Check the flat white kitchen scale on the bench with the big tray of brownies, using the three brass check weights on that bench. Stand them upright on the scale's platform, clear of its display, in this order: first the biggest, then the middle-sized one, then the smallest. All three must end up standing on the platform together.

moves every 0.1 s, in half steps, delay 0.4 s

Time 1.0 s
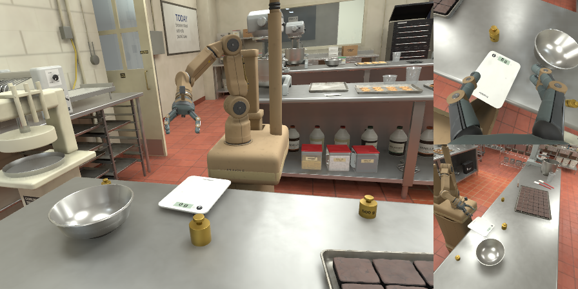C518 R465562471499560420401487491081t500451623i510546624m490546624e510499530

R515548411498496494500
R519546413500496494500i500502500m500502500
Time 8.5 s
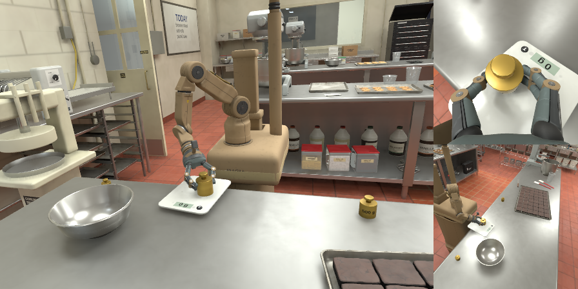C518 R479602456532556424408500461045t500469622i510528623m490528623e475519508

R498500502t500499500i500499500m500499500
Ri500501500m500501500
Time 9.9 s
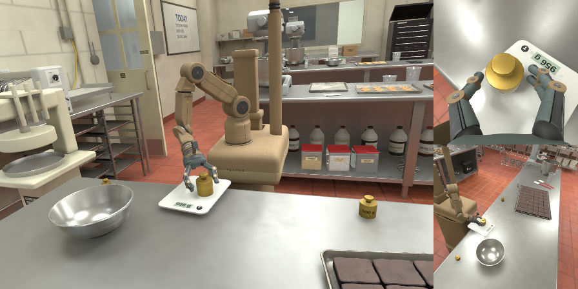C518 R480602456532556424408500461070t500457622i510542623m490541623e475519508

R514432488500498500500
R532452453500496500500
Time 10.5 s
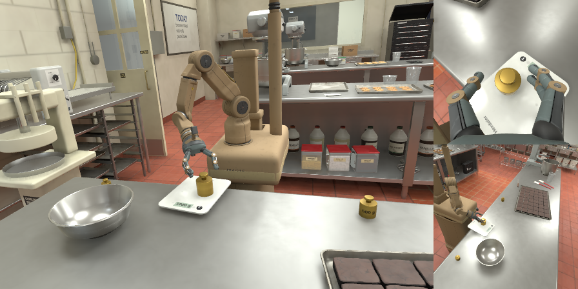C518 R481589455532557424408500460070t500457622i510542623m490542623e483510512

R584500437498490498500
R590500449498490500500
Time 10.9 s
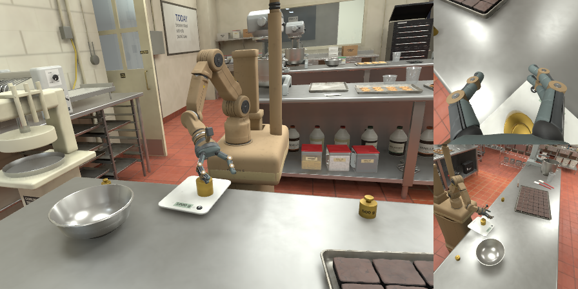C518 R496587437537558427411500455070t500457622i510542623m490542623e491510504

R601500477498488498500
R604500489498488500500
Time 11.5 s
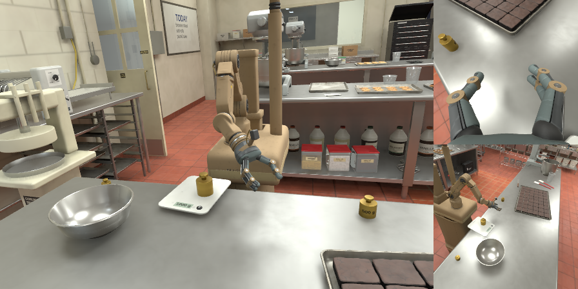C518 R528587424546557432417500444070t500457622i510542623m490542623e505512495

R603506519500490500500
R601514515500488498500
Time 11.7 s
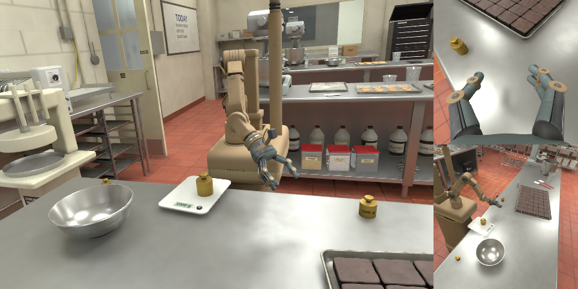C518 R540587424549557434420500440070t500457622i510542623m490542623e511512494

R596524507500490498500
R584532497500492500500
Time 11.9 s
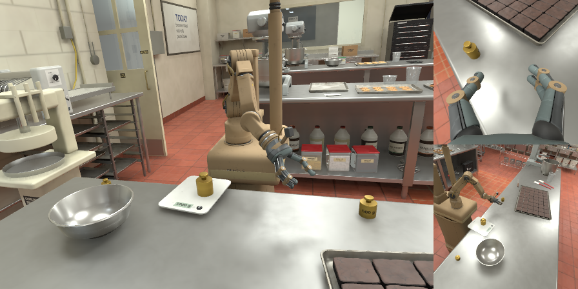C518 R552587426551557436422500437070t500457622i510542623m490542623e516512494

R568538490500494500500
R548538484500494498500
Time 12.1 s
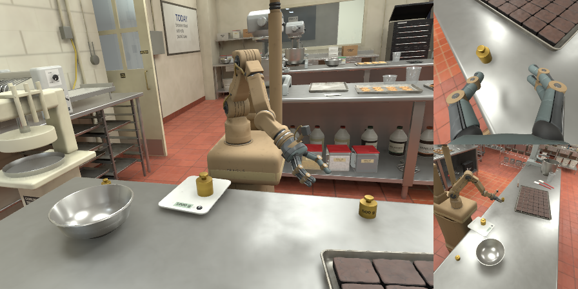C518 R564587427554557438424499434070t500457622i510542623m490542623e522513494

R530530485
R512518492500498500500
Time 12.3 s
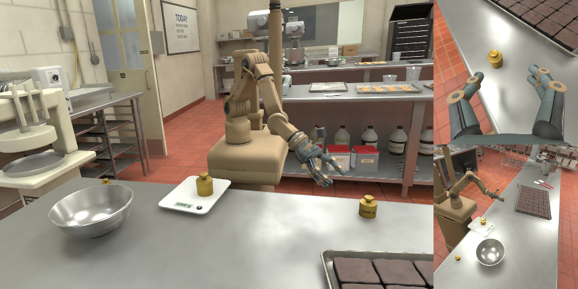C518 R574590428556557440427500432070t500457622i510542623m490542623e527515493

R502506498
hold
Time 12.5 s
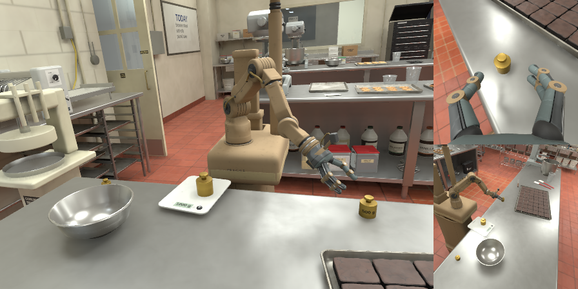C518 R581594426557557441428500431070t500457622i510542623m490542623e532520491

hold
R508516490t500505500i500498500m500497500
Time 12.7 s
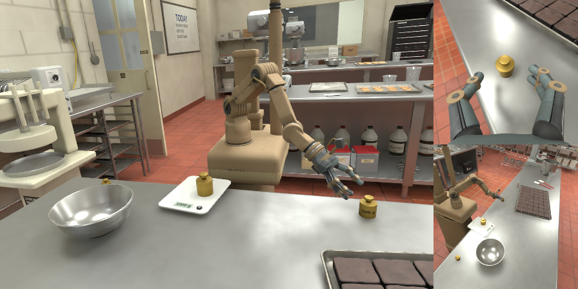C518 R584597425558557442429500430070t500457622i510542623m490542623e534524489

R519534479t500510500i500492500m500491500
R521538477t500513500i500489500m500488500
R517532479t500509500i500489500m500488500
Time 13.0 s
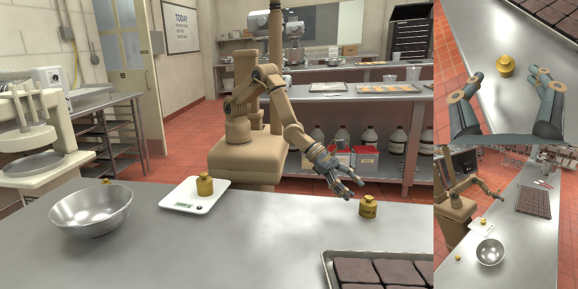C518 R584598425558557442429500429070t500457622i510542623m490542623e535525488

R514524486t500506500i500488500m500488500
R510518490t500508500i500488500m500488500
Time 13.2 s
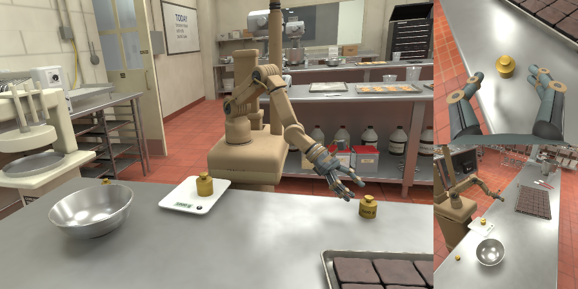C518 R585599424558557442429500429069t500458622i510542623m490541623e535526487

R504510494t500506500i500495500m500496500
R500502498t500508499i500495499m500495499
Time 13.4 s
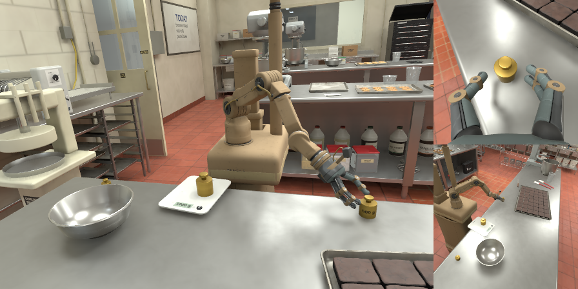C518 R588604421558557442429500429056t500465622i510536623m490535623e537531485

Rt500517495i500489497m500488497
Rt500526489i500481493m500480493
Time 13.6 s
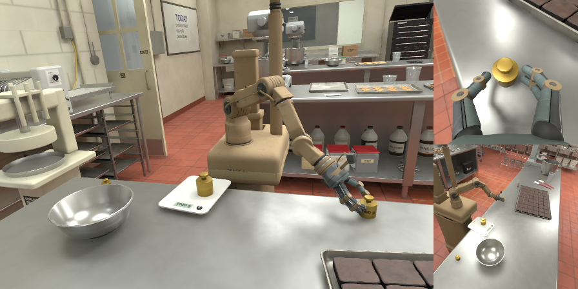C518 R590606419558557442429500429045t500470622i510530623m490528623e539535484

Rt500526489i500480493m500480493
Rt500527489i500478493m500478493
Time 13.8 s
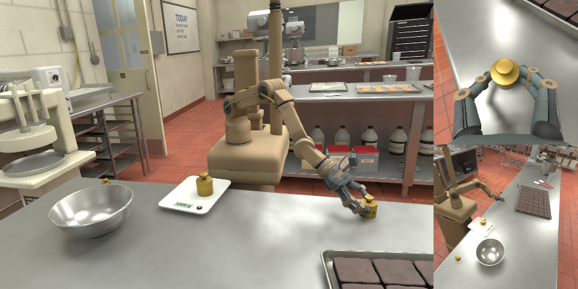C518 R591608418558557442429500429037t500473623i510525624m490524623e539537483

Rm500478493
R496500500
R496496500
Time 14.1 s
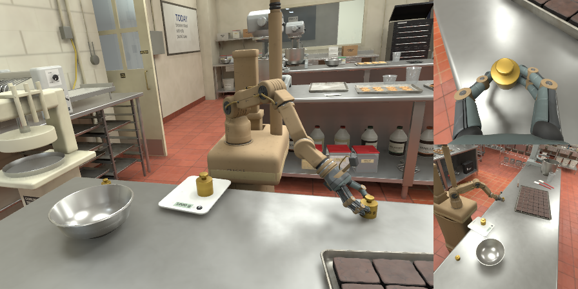C518 R591608418558557442429500429034t500475622i510524623m490524623e539537484

R496478500
R496454498
R490428498500502498500
R478410501500504500500
R456410499500506500500
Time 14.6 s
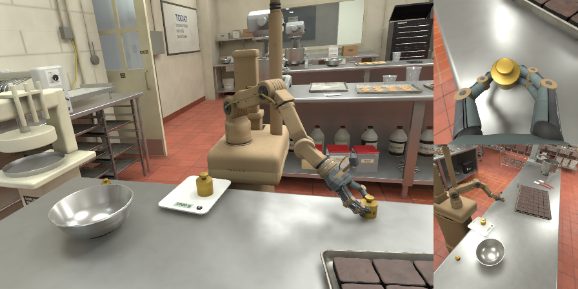C518 R591608418558557442429500429034t500475622i510524623m490523623e539537484

R434420494500508498500
R416440493500508498500
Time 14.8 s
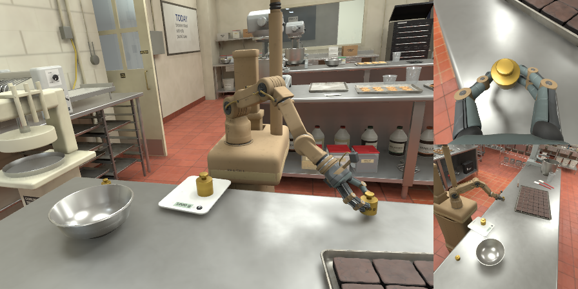C518 R590603418558557442429500429034t500475622i510524623m490523623e538533485

R404460491500508500500
R396478489500508500500
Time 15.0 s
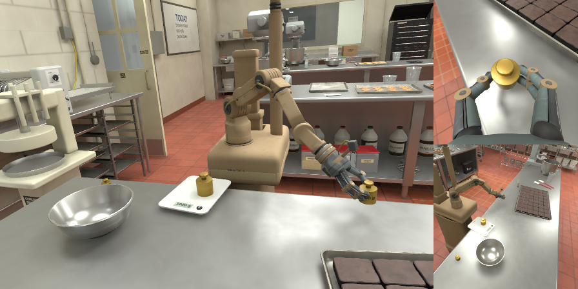C518 R588594418557557441428500431034t500475622i510524623m490523623e536526487

R392492492500508500500
R392496496500510500500
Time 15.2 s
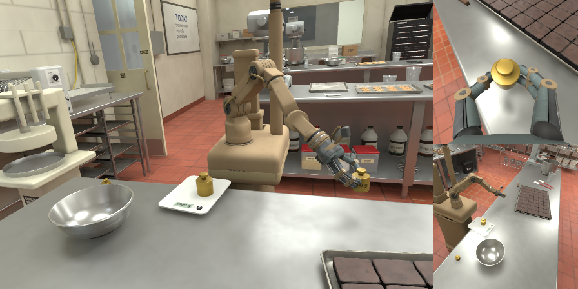C518 R581585418555557439426500433034t500475622i510524623m490523623e531520490

R392498500500510500500
R392500504498510500500
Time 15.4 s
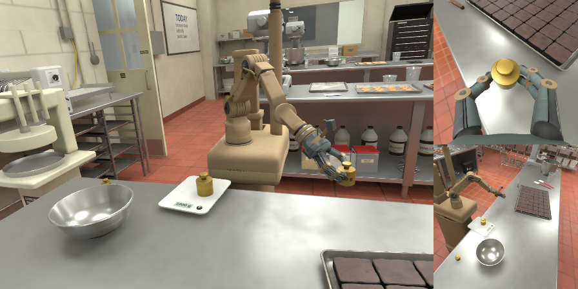C518 R571581417554557438424500435034t500475622i510524623m490523623e526516492

R392500509498510502500
R392498515500512502500
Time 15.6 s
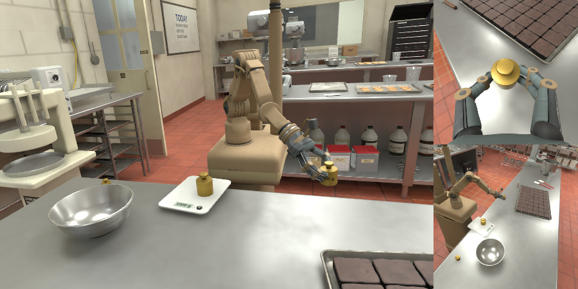C518 R559580416552557436422501437034t500475622i510524623m490523623e520514493

R395498521500512500500
R397498527500510500500
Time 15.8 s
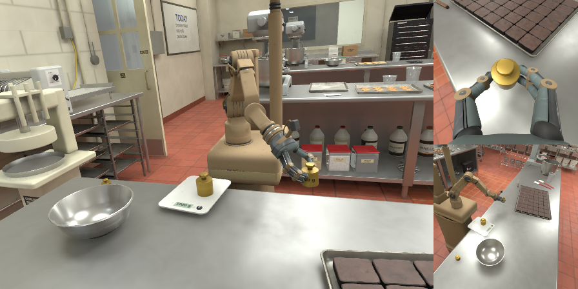C518 R547580416550557435420501440034t500475622i510524623m490523623e515513494

R397500533500510500500
R399498539500512500500
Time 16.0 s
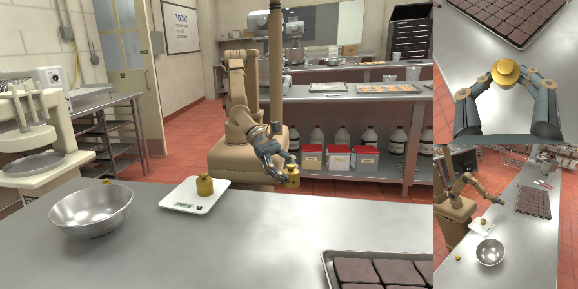C518 R536580417547557432418500443034t500475622i510524623m490523623e511512495

R401498543500512500500
R404500551500510502500
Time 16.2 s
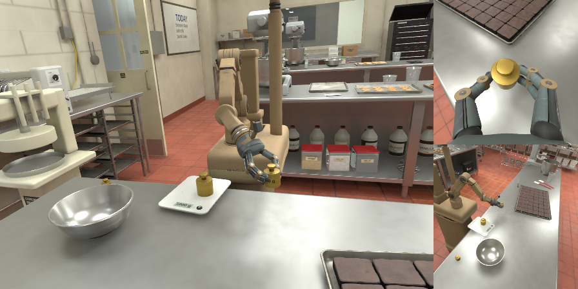C518 R524580419544557431416500447034t500475622i510524623m490523623e506511496

R406498555500510502500
R412498561500510500500
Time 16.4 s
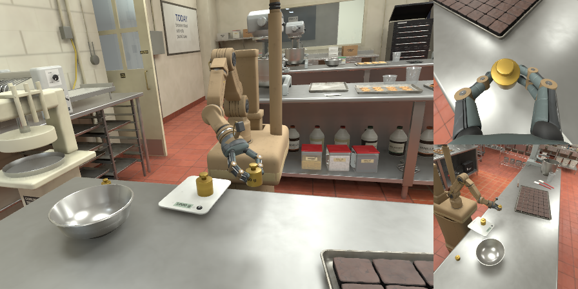C518 R513580423542557429414500450034t500475622i510524623m490523623e501510499

R416500567502510500500
R420500573502510500500
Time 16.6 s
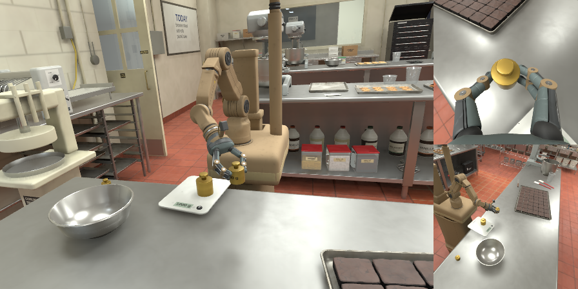C518 R502580427539557427412501453034t500475622i510524623m490523623e497509502

R424504574500508500500
R428518574500508500500
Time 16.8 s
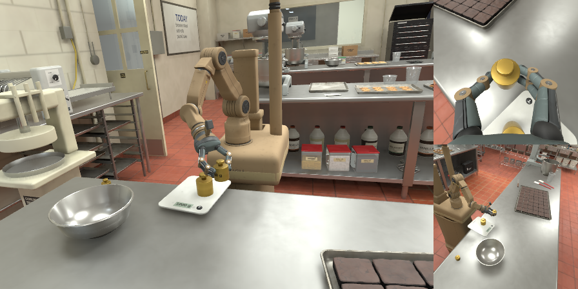C518 R492580434536557426410500457034t500475622i510524623m490523623e493509505

R434534570500508500500
R450550554500506500500
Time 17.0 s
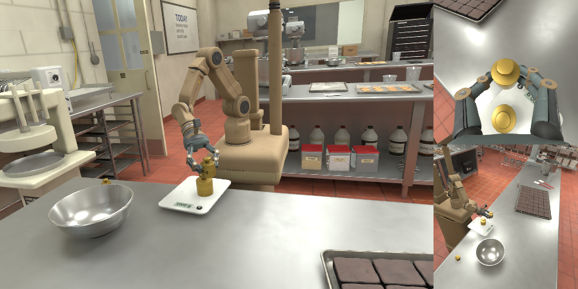C518 R483580441533557425408500460034t500475622i510524623m490523623e490508509

R467560535500504500500
R483556519502504502500
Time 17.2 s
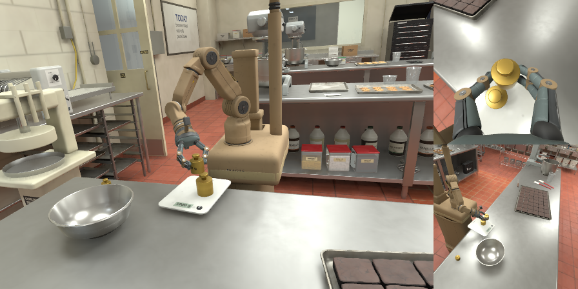C518 R474580449531557424407500463034t500475622i510524623m490523623e486508513

R492542508502504502500
R498522502
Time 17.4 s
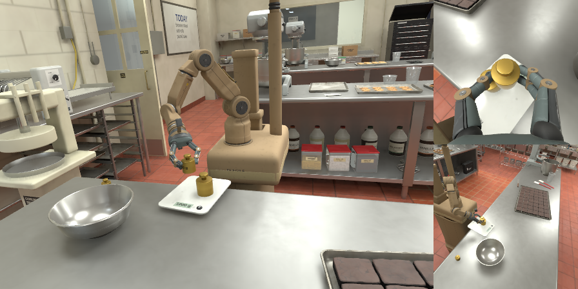C518 R467584457529557423406500466034t500475622i510524623m490523623e481510516

hold
R500498500500500500500
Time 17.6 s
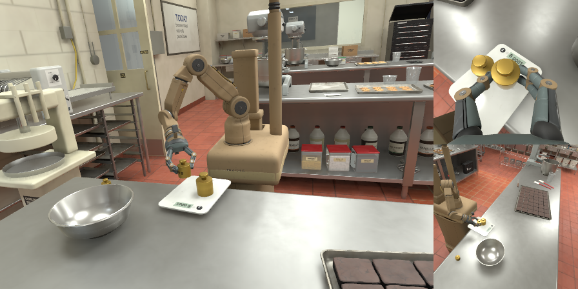C518 R464591462528557422406500467034t500475622i510524623m490523623e476514516

hold
R498500502
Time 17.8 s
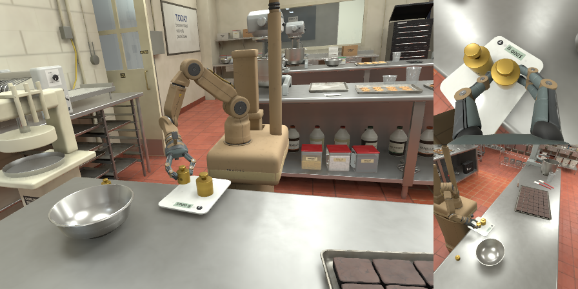C518 R463596462526557422405500468034t500475622i510524623m490523623e473517516

R496512502
R496522500
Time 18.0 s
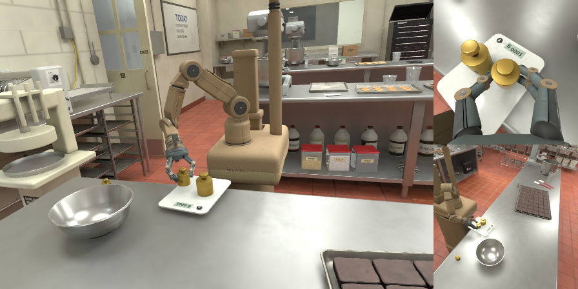C518 R463597462526557422405500468034t500475622i510524623m490523623e473518516

R498524500
R500522500
R500516500
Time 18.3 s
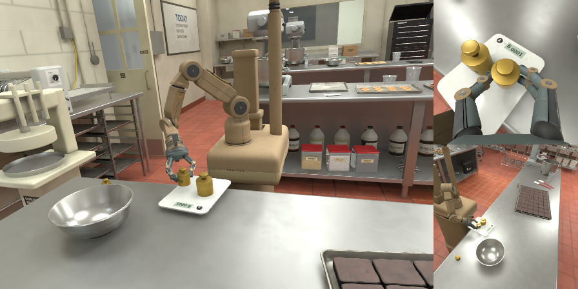C518 R463597463526557422405500468034t500475622i510524623m490523623e472518516

R498510500
hold
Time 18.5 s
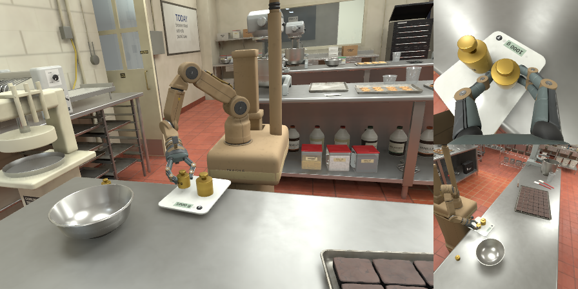C518 R462599463526557422405500469034t500475622i510524623m490523623e471520515

hold
hold
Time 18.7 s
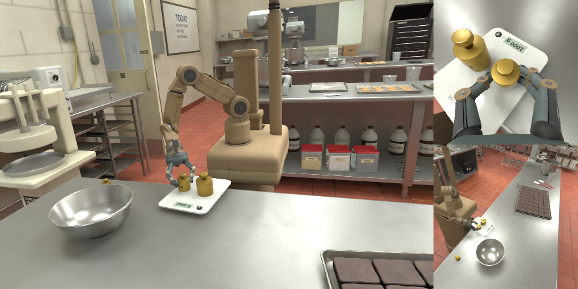C518 R462602463526557422405500468034t500475622i510524623m490523623e469522515

Rt500514496i500489497m500488497
Rt500501500i500499500m500499500
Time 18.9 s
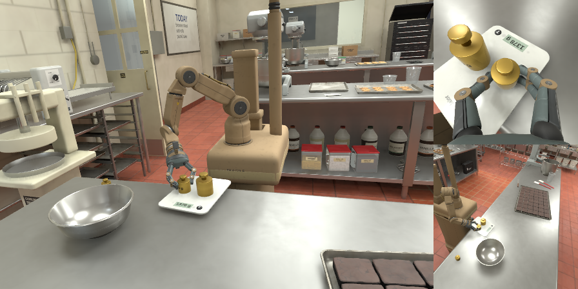C518 R462603463526557422405500469034t500475622i510524623m490523623e469523514

Rt500499500i500501500m500501500
Rt500499500i500502500m500502500
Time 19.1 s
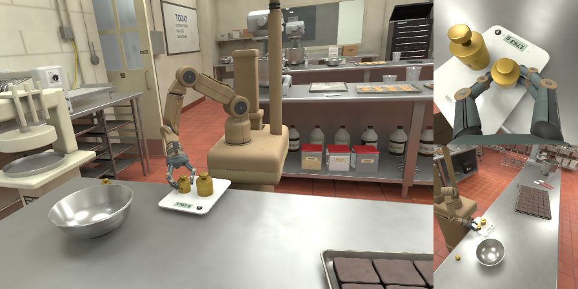C518 R462603463526557422405500469034t500475622i510524623m490523623e469523514

Rt500499500i500502500m500502500
Rt500498500i500502500m500503500
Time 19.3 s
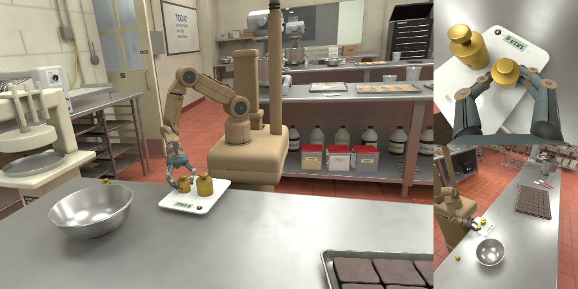C518 R462603463526557422405500469034t500475622i510524623m490523623e469523514

Rt500491500i500508500m500508500
Rt500488500i500511500m500511500
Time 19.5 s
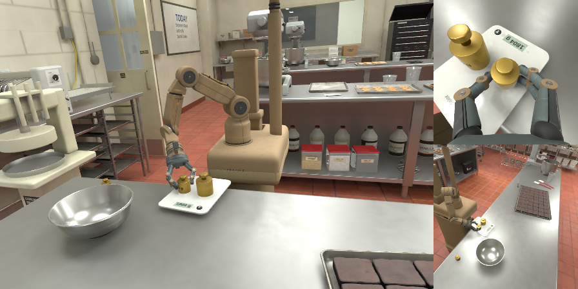C518 R462603463526557422405500469037t500473622i510525623m490525623e469523515

R498488506t500491500
R493470516
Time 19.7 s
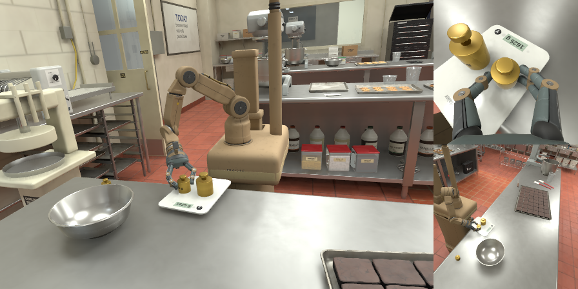C518 R462603463526557422405500469039t500473622i510526623m490526623e469523515

R473458527500504500500
R449456536500510500500
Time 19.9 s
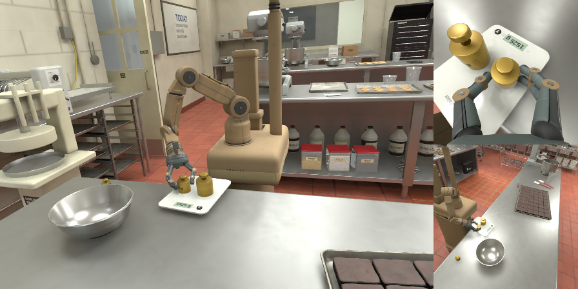C518 R462603463526557422405500469043t500470622i510528623m490528623e469523514

R431468534500520498500
R419484531500530498500
